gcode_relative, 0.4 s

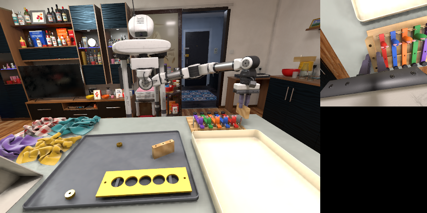R 706 455 142, 0 0 -100, -25 -97 0, 17. Base. Camera 1324 -146 411, -92 21 -33, 23 97 -4

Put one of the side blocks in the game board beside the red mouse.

G91 G1 X-0.5 Y-0.7 Z-11.9 A0.0 B0.0 C0.0 S0.0
